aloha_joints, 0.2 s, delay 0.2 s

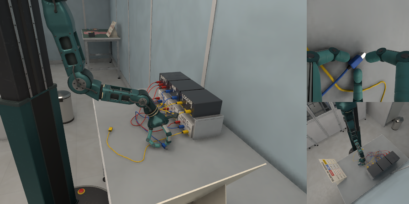R joints -22 3 76 2 -42 116, 482 74 11, 42 -44 -80, -35 -89 30, 35, tips 0 -26 136, 22 13 136, -23 13 137. Torso joints 827. Base. Camera 590 -701 596, -19 88 -42, 97 23 3
[-0.380, 0.051, 1.318, 0.028, -0.733, 2.016, 0.24, 0.000, -0.026, 0.136, 0.022, 0.013, 0.136, -0.023, 0.013, 0.137, 0.827, 0.000, 0.000, 0.000]

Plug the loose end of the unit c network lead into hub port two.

[-0.355, 0.047, 1.327, 0.050, -0.738, 1.979, 0.24, 0.000, -0.027, 0.136, 0.022, 0.012, 0.136, -0.024, 0.014, 0.136, 0.827, 0.000, 0.000, 0.000]
